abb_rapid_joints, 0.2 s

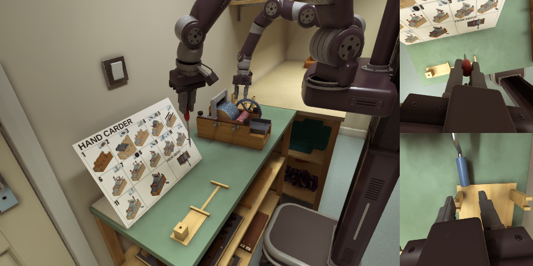R joints 6 69 -4 87 26 34 -124, 514 -177 116, -4 25 -97, 99 10 -1, 42. L joints 43 18 29 88 19 39 -78, 409 448 314, 22 -7 -97, -36 -93 -2, 16. Torso joints 821. Base. Camera -5 954 581, 52 -71 -48, -83 -56 -7
T_ROB_R: MoveAbsJ [5.6,68.8,-3.7,87.2,26.4,34.2,-124.3], vmax, fine, tool0;
T_ROB_R: g_MoveTo 42.2;
T_ROB_L: MoveAbsJ [42.8,17.9,28.6,88.5,18.7,39.5,-77.9], vmax, fine, tool0;
T_ROB_L: g_MoveTo 16.2;
Set_torso [820.8];
Set_base [0.0,0.0,0.0];

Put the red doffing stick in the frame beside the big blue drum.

T_ROB_R: MoveAbsJ [5.6,68.8,-3.7,87.2,26.5,34.2,-124.4], vmax, fine, tool0;
T_ROB_L: MoveAbsJ [34.7,16.1,29.3,90.7,19.4,37.8,-74.1], vmax, fine, tool0;
T_ROB_L: g_MoveTo 0.0;
